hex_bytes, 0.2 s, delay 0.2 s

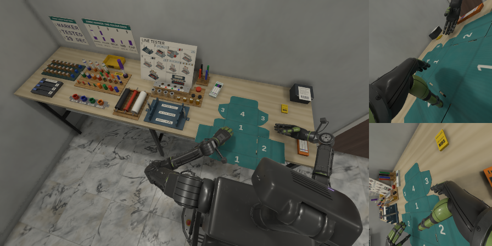R 562 897 465, -98 12 17, 21 68 70, 96, tips 15 -12 123, 21 106 124, 4 106 125, -12 107 122, -28 104 102. L 231 934 413, 23 92 32, -72 39 -58, 96, tips 15 12 123, 21 -106 124, 4 -106 125, -13 -107 122, -28 -104 102. Base. Camera 1783, -2 87 49, 100 2 0

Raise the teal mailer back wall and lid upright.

8378257C38F992F8DA0008008008008008008008008008008008008008008008008CC7FE7D683A7419B5000800800800800800800800800800800800800800800800800800800
